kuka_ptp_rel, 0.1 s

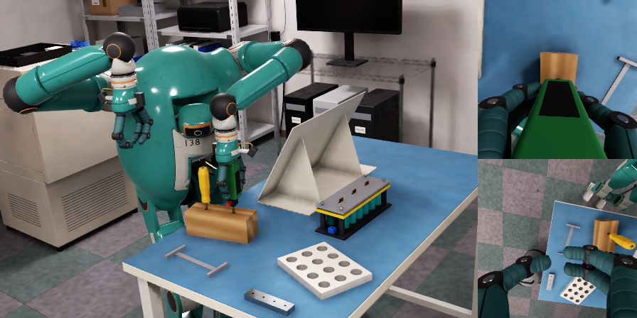R joints 89 87 -49 107 -71 109 105, 402 -332 332, 0 0 -100, -51 86 0, 14, tips 0 -16 129, 12 15 131, -12 15 131. L joints 112 23 -91 88 -77 74 26, 410 -79 139, 0 0 -100, 52 -85 0, 41, tips 0 30 146, 12 -28 147, -12 -28 147. Torso joints 474. Base. Camera 1697 -846 793, -79 49 -35, 55 83 -8

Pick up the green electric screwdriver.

R: GRIP(13.7)
L: GRIP(21.6)
L: SET_thumb({thumb_x 0.0, thumb_y -23.1, thumb_z -7.7})
L: SET_index({index_x 0.0, index_y 12.8, index_z -4.8})
L: SET_middle({middle_x 0.0, middle_y 12.6, middle_z -4.7})
